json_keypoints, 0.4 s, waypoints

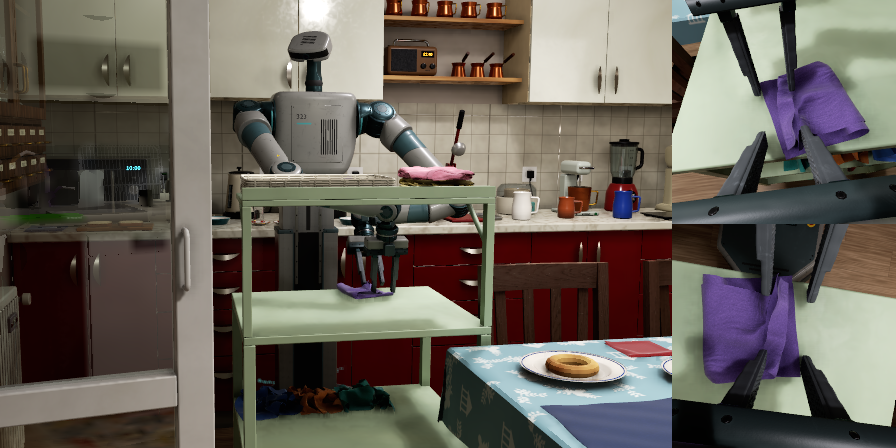R 554 137 823, -18 0 -98, -1 100 0, 50. L 451 129 826, 66 0 -75, 0 -100 0, 50. Base. Camera 2793 -467 1301, -97 20 -12, 20 98 1
{"right": {"points": [576.1, 136.9, 940.7, 554.3, 102.2, 822.7, 553.9, 171.9, 822.8]}, "left": {"points": [371.4, 129.5, 915.7, 451.3, 94.6, 826.2, 451.1, 164.2, 825.9]}, "base": [0.0, 0.0, 0.000]}

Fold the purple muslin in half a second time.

{"right": {"points": [575.6, 154.9, 939.5, 554.0, 120.1, 821.3, 553.6, 190.4, 821.6]}, "left": {"points": [371.9, 150.6, 915.0, 451.7, 115.9, 825.3, 451.5, 185.5, 825.2]}, "base": [0.0, 0.1, 0.000]}
